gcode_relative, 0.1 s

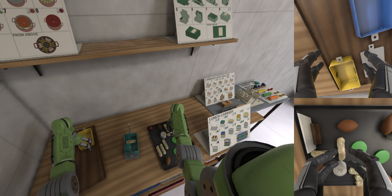R 527 -383 911, -1 0 -100, -100 -2 1, 25, tips 18 -20 146, 18 20 147, -18 20 146, -18 -20 146. L 591 286 951, 0 0 -100, 16 99 0, 106, tips 18 62 147, 18 -61 147, -18 -61 147, -18 61 147. Base. Camera 115 -28 1691, 72 -25 -65, -32 -95 0

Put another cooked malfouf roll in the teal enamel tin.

T1 G91 G1 X0.4 Y-0.5 Z-9.5 A-0.1 B-0.2 C0.2 S24.6
T2 G91 G1 X0.0 Y0.0 Z0.0 A0.0 B0.0 C0.0 S106.2
